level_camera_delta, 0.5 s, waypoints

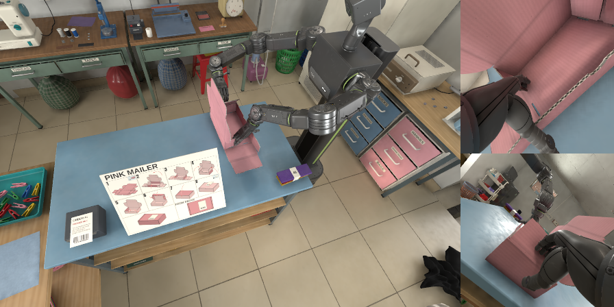R 16 869 919, 10 87 -49, 31 -49 -81, 55, tips 12 6 104, 18 74 105, 3 73 105, -10 73 102, -24 75 92. L 141 928 699, 30 95 9, 91 -32 27, 81, tips 15 32 88, 17 -111 89, 3 -111 91, -10 -111 88, -26 -105 69. Base. Camera 1777, 5 84 54, 100 -6 0

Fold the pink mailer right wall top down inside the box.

R501508473502499495501t500500500i499501501m500499500r500500500l500500500 L500510499500500500500t501496503i500500500m499501500r505501501 B500500500
